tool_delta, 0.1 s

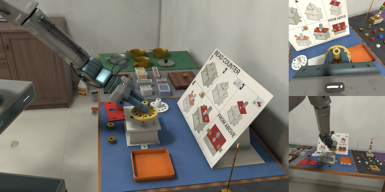R 13 482 788, 82 56 -12, -14 0 -99, 22. Camera 636, 1 49 87, 100 -2 0

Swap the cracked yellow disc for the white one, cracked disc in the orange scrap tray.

R510556518497500502490
